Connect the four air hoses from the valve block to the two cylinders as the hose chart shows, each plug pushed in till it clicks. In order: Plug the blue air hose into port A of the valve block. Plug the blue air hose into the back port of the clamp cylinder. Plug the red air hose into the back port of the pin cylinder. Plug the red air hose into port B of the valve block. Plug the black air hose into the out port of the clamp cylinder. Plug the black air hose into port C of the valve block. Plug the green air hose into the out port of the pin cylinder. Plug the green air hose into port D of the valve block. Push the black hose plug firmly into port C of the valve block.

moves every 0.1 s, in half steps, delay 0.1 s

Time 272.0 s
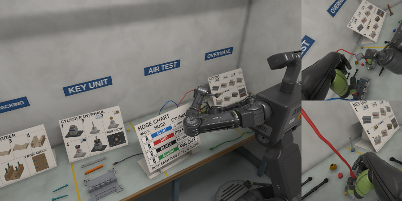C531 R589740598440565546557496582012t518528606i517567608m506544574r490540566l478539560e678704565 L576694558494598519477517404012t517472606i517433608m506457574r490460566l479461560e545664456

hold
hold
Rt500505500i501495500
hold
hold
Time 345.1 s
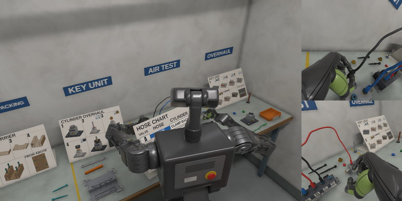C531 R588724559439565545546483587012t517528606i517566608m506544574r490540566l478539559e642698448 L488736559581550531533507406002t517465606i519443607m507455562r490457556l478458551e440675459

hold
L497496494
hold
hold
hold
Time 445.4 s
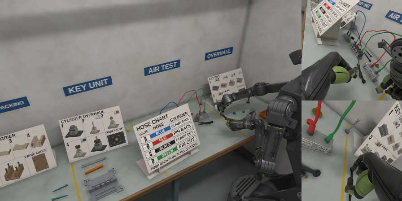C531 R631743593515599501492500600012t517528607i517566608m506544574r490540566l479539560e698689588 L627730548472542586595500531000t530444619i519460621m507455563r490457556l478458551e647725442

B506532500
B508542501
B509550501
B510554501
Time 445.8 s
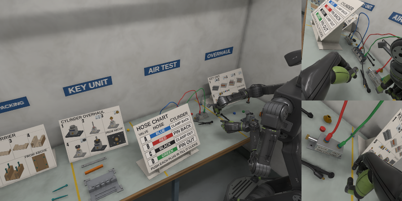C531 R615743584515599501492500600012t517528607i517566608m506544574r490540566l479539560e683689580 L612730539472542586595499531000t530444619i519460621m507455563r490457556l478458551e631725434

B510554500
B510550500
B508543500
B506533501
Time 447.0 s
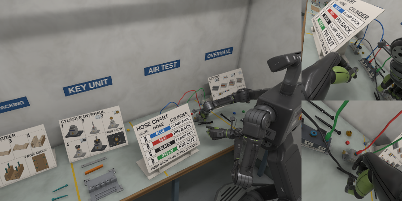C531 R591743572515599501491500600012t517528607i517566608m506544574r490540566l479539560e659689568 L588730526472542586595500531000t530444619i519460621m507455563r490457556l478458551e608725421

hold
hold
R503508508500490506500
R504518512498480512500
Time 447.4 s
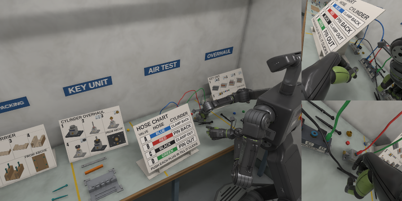C531 R590744572515599501491500600012t517528607i517566608m506544574r490540566l479539560e659689568 L587730526472542586595500531000t530444619i519460621m507455563r490457556l478458551e608725421

R507524520496474516500 Li506527481
R507526522496472516500
R507524516497478514500 Li506527480
R505522508498486510500 Lt485513505i498491503m500501503r500501503l501501502
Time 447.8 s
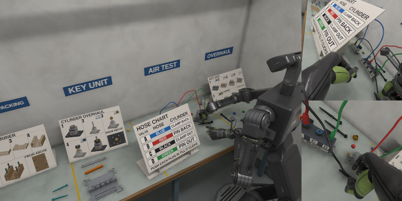C531 R591749576504600501472500596012t517528607i517566608m506544574r490540566l479539560e668692574 L587730527472542586595500531000t530444619i518459622m507455563r490457556l478458551e608725421

R503520503 L501498498m500501506r500502505l501502505
R503522499 Lt492473483i507529479
R501522498500500500500 Lt493470481i507533477m500500501r500500501l500500501
R500520500 Li507531478m500500497r500499498l500499498
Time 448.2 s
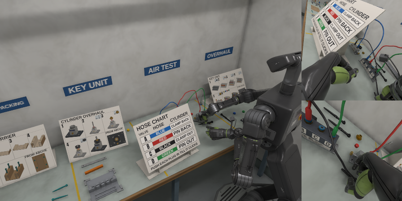C531 R591755577501600500468500595012t517528607i517566608m506544574r490540566l479539560e671694575 L587730526472542586595500531000t530445619i519459621m507456568r490459561l479460555e607725421

R502510501 Lt492475483i506527480m500500497
R503502499 Lm500500497r500499497l500499498
Lm500499498l500499498
R503498499 Lm500499498r500499498
Rt500505500i501495500
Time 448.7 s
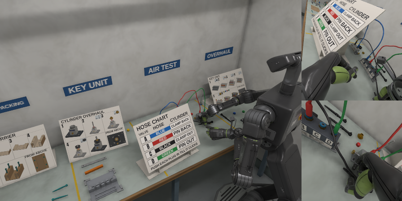C531 R591757577501600501468500595012t517528607i517566608m506544574r490540566l479539560e671695574 L587730526472542586595500531000t530443618i519460621m507456564r490458557l478459552e607725421

hold
Ri501495500 Lm500500499
Ri500495500
Rt500501500i500495500
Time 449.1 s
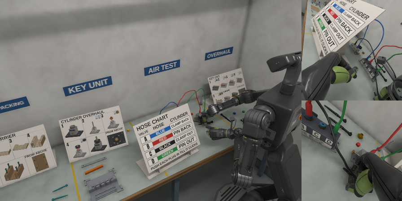C531 R591757577501600500468500595005t517532607i518561608m506544574r490540566l479539560e671695574 L587730526472542586595500531000t530443618i519460621m507455563r490457556l478458551e607725421

Rt500501500i500495500
Rt500503500i501495500
Rt500503500i501495500
Rt500504500i501495500
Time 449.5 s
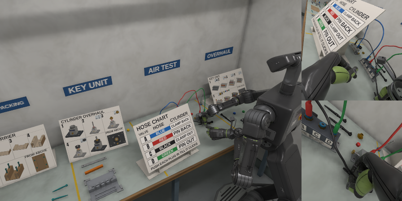C531 R591757577501600500468500595000t517535607i519555608m506544574r490540566l479539560e671695574 L587730526472542586595500531000t530443618i519460621m507455562r490457556l478458551e607725421

Ri500495499
Rt500504499i500494498
Rt500502499i500498499
Rt501509494i502490493m500500499r500500499l500501498
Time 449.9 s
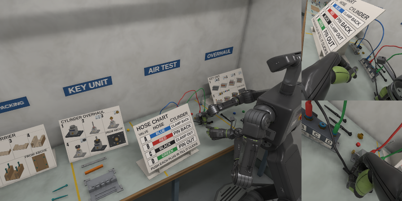C531 R591757577501600501468500595000t517536608i519553609m506544574r490540566l479539560e671695574 L587730526472542586595500531000t530443618i519460621m507455562r490457556l478458551e607725421

Rt502518488i504483487m500500497r500500497l501500497
Rt503524483i505478481 Li506526481
Rt503523484m500500497r500500497l501500497
Ri505479484m500500497r500500497
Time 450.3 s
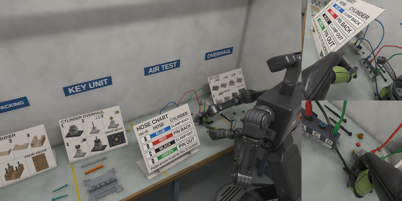C531 R591757577501600501468500595000t518537606i519552608m506544571r490540563l479539557e671695574 L587730526472542586595500531000t530443618i519460621m507455562r490457556l478458551e607725421

Rt503522485i505479484m500500497l500500497
Rm500500497r500500497l500500498
Rm500500497l500500498
Rm500500497r500501497l500501498
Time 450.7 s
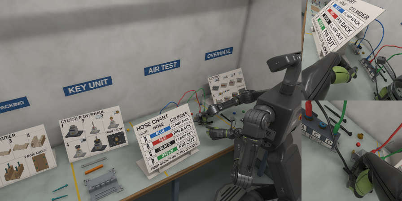C531 R591757577501600501468500595000t518537606i519552608m506544567r490540560l479539554e671695574 L587730526472542586595500531000t530443618i519460621m507455562r490457556l478458551e607725421

Rm500500497l500501498
Rm500500497r500501498
R500498500m500501498r500501498l500501499
Rl500501499
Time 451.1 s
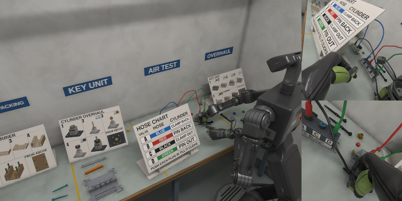C531 R591757577501600501468500595000t518537606i519552608m507544564r490541557l479540552e671695574 L587730526472542586595500531000t530443618i519460621m507455562r490457556l478458551e607725421

Rm500501499r499501499
Rr499502499l500501499
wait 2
Rt503520487i505481486m500500501r500500501l500500501
Rt501511493i502492493m500498503r500499504
Rt500499499i500505499m500498509r500498509l501498505
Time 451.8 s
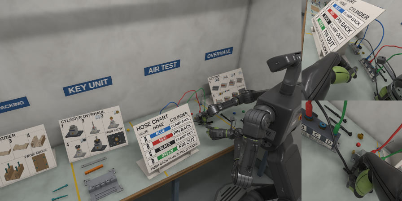C531 R591757577501600501468500595000t518537606i519552608m507545564r490542557l478542552e671695574 L587730526472542586595500531000t530443618i519460621m507455562r490457556l478458551e607725421

Rt500495500i499510500m500499506r500499506l501497507
Rt500493501i499511500m500500504l501498506
Rm500500502r500500502l500499504
Rt500498500i500502500m500500505
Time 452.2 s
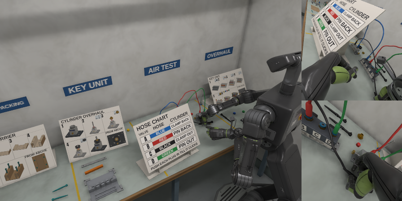C531 R591757577501600500468500595007t518531606i518563607m507543570r490541563l478539558e671695574 L587730526472542586595500531000t530443618i519460621m507455562r490457556l478458551e607725421

Rr500500502
R501500498r500499501
R501502498r500499501
R499504497l501500500
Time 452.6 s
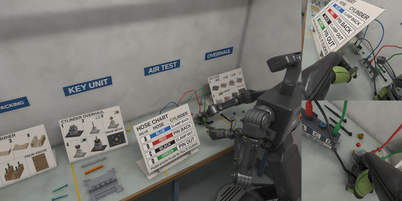C531 R590757577501600500468500595007t518531606i518563607m507543575r490541565l478539559e671695574 L587730526472542586595500531000t530443618i519460621m507455562r490457556l478458551e607725421

R498504499
hold
R503500499
hold
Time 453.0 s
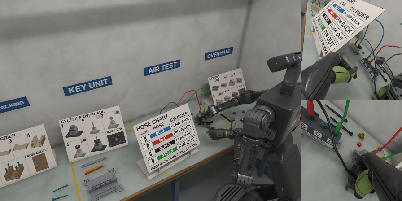C531 R590758576501600500468500595007t518531606i518563607m507543575r490540566l479539559e671696573 L587730526472542586595500531000t530443618i519460621m507455562r490457556l478458551e607725421

hold
hold
R497480501e493486506
R490462503
R477454508
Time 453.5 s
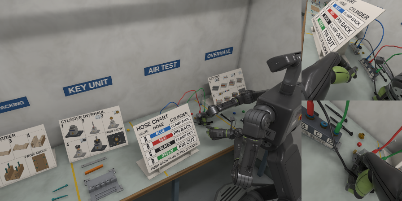C531 R590757577501600501468500595007t518531606i518563607m507543575r490540566l479539559e670695574 L587730526472542586595500531000t530443618i519460621m507455562r490457556l478458551e607725421

R470454512
R470460512
R477470510
R489484506
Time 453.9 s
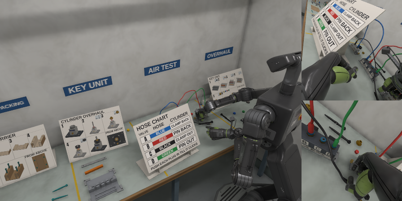C531 R584748579501600500468500595007t518531606i518563607m507543575r490540566l479539559e666690574 L587730526472542586595500531000t530443618i519460621m507455562r490457556l478458551e607725421

hold
hold
R502498501
hold
R503500499500502500500
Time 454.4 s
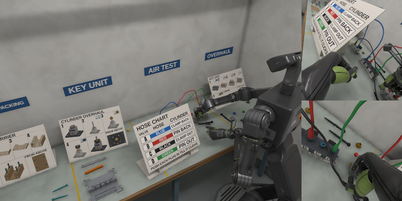C531 R582746580501600500468500595007t518531606i518563607m507543575r490540566l479539559e664689573 L587730526472542586595500531000t530443618i519460621m507455562r490457556l478458551e607725421

R504506491501514498500
R505516481501528498500
R505522476501536498500
R504524478501536498500
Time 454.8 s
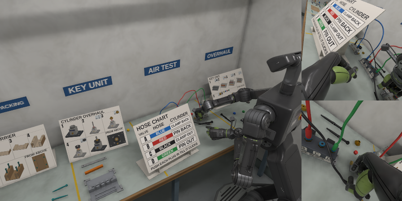C531 R582748578502600500478500598007t518531606i518563607m507543575r490540566l479539559e662690570 L587730526472542586595500531000t530443618i519460621m507455562r490457556l478458551e607725421

R503524486501524498500
R505524493501510498500e488504482
R504526500e493504491
R502522501
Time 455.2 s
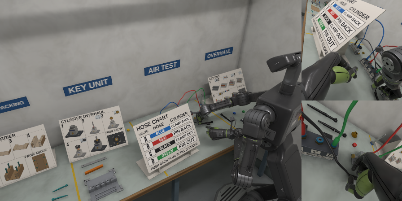C531 R583754575504600500496500600007t518531606i518563607m507543575r490540566l479539559e657693563 L587730526472542586595500531000t530443618i519460621m507455562r490457556l478458551e607725421

R503514499
hold
hold
hold
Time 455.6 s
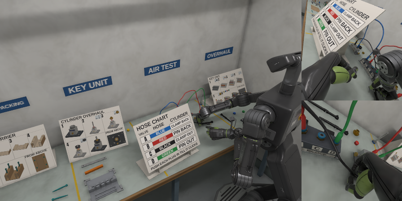C531 R583757575504600500496500600007t518531606i518563607m507543575r490540566l479539559e657694562 L587730526472542586595500531000t530443618i519460621m507455562r490457556l478458551e608725421

Rt500505500i500496500
hold
Ri500495500
Ri500495500
hold
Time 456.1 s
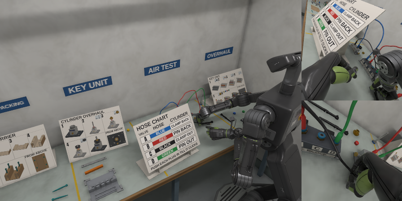C531 R583757575504600500496500600001t518536606i518559608m507543575r490540566l479539559e657694562 L587730526472542586595500531000t530443618i519460621m507455562r490457556l478458551e607725421

Rt500496500i501495500
Ri501495500
Ri501495500
Ri501495499
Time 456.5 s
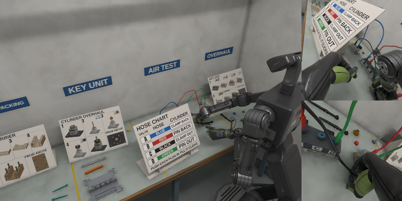C531 R583757575504600500496500600000t518534606i519554608m507543575r490540566l479539559e657694562 L587730526472542586595500531000t530443618i519460621m507455562r490457556l478458551e607725421

Ri501495499
Rt500502500i500498499m500500499
Rt500505498i500497497m500500497r500501498l500501498
Rt500507497i500495496r500500497l501500497
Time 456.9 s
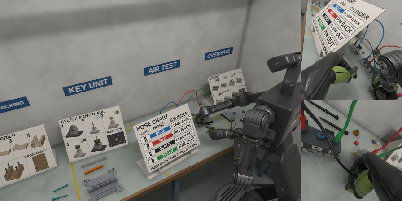C531 R583757575504600500496500600000t518532606i520550608m507543575r490540566l479539559e657694562 L587730526472542586595500531000t530443618i519460621m507455562r490457556l478458551e607725421

Rm500500497
Rt500505498m500500497r500500497l501501497
Rt500505498m500500497r500500497l501500497
Rm500500497
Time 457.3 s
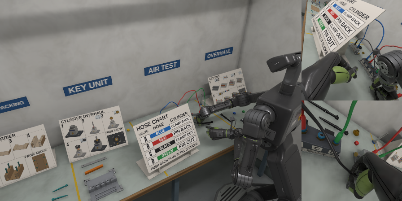C531 R583757575504600500496500600000t518535606i519552608m507543571r490540563l479539556e657694562 L587730526472542586595500531000t530443618i519460621m507455562r490457556l478458551e607725421

Rm500500497r500501497l500500498
Rm500500497r500501497l500500498
Rm500500497
Rm500500497r500501498l500501498
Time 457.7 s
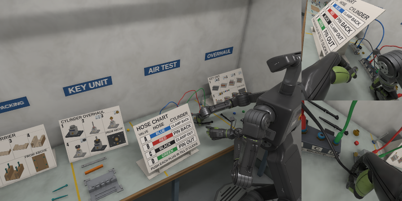C531 R583757575504600500496500600000t518535606i519552608m507544567r490541559l479540553e657694562 L587730526472542586595500531000t530443618i519460621m507455562r490457556l478458551e607725421

Rr500501498
Rm500501498
Rr500501499l500501499
R507498494 L503502497
R517500485500494496500r499501499l500501500 L505514491
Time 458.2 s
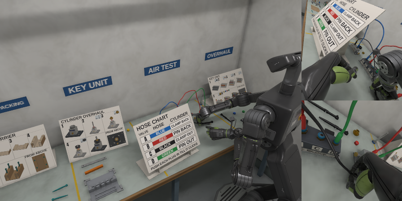C531 R583757575504600500496500600000t518535606i519552608m507544563r490542556l478541551e657694562 L587730526472542586595500531000t530443618i519460621m507455562r490457556l478458551e607725421

R528500479501490492500 L505522487
R532502474502488490500 L505524487
R535502471502488490500 L505522487
R539504472502488490500 L505520487
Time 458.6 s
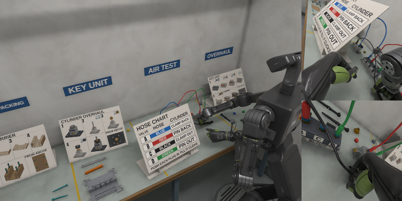C531 R588758570509600502489499599000t518535606i519552608m507545563r489543556l478542551e660696564 L588735524472542586595500531000t530443618i519460621m507455562r490457556l478458551e608724418

R538504474502486490500 L506518490
R537506476500486489500 L505512493
R535504477500488489500e512502509 L504506495
R532504478501490492500e510500508
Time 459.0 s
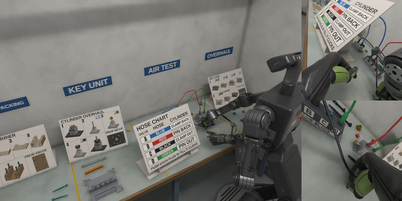C531 R596759564517599504479500598000t518535606i519552608m507545563r489543556l478542551e664697566 L588738522472542586595500531000t530443618i519460621m507455562r490457556l478458551e608723416

R525502484500494494500 L503500499
hold
R511502498t500505498
hold
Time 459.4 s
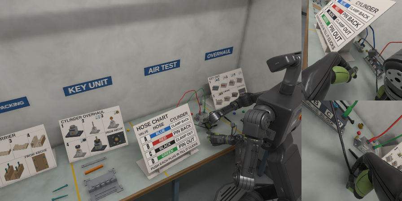C531 R599759562520598505475500597000t518535606i519552608m507545563r489543556l478542551e665697567 L588739522472542586595500531000t530443618i519460621m507455562r490457556l478458551e608723416

hold
hold
hold
hold
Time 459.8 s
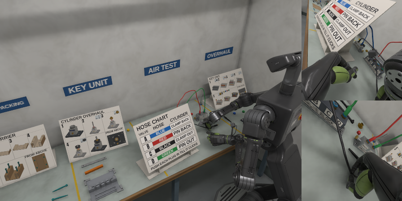C531 R600759562520598505475500597000t518535606i519552608m507545563r489543556l478542551e665697567 L588739522472542586595500531000t530443618i519460621m507455562r490457556l478458551e608723416

hold
hold
hold
hold
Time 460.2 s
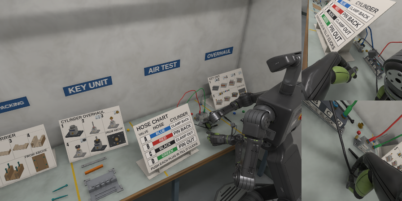C531 R600759562520598505475500597000t518535606i519552608m507545563r489543556l478542551e665697567 L588739522472542586595500531000t530443618i519460621m507455562r490457556l478458551e608723416

hold
hold
hold
hold
R490492505498498506500t500508497i502490495
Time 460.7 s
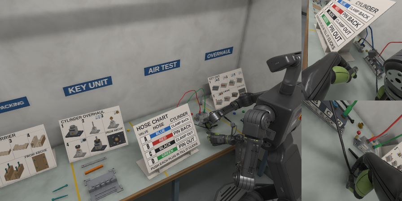C531 R600759562520598505475500597000t518535606i519552608m507545563r489543556l478542551e665697567 L588739522472542586595500531000t530443618i519460621m507455562r490457556l478458551e608723416

R475482510496498511500t500510495i502488493
R468472511493496519500t501511495
R466462510491496524500
R466452506488494532500
